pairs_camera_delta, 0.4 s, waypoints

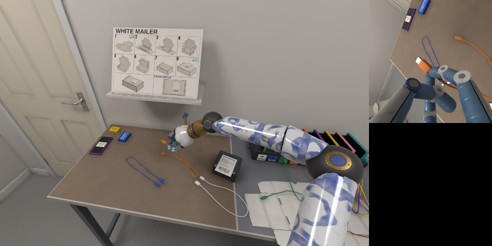R -68 90 737, -66 37 66, 67 68 29, 11, tips 0 27 99, 7 3 143, -6 2 144. Base. Camera 722, 0 -80 -60

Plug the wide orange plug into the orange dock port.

position x=+7 y=-11 z=-10 rotation rx=+0.2 ry=+2.2 rz=+1.8 grip=-11 thumb thumb_x=+0 thumb_y=+0 thumb_z=+0 index index_x=-4 index_y=-1 index_z=-2 middle middle_x=+4 middle_y=+0 middle_z=-2 | base forward=+0 left=+0 turn_left=+0.0
